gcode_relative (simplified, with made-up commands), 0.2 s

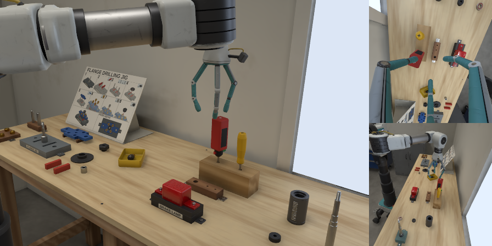R 643 -114 264, -1 0 -100, -99 13 1, 81, tips 0 -46 200, 40 23 200, -42 24 200. Base. Camera -67 -851 567, 60 74 -32, 78 -62 2

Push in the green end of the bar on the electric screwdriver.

G91 G1 X23.5 Y7.1 Z-0.4 A0.0 B0.1 C-4.6 S78.0
M100 (thumb) 0.0 -4.5 0.5
M100 (index) 6.1 3.2 0.5
M100 (middle) -0.1 0.3 0.5
